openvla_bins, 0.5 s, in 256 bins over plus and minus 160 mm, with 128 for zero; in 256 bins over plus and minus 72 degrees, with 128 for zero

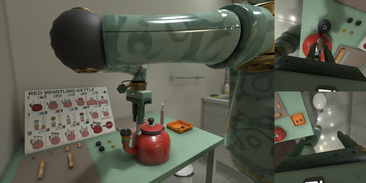R 499 -176 809, -2 99 15, 84 -7 53, 110. L 4 114 500, 0 99 13, -57 -10 81, 26. Base. Camera 345, 0 -99 -13

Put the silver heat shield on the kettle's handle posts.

128 128 128 128 128 128 255 128 116 127 128 128 128 61 128 128 128
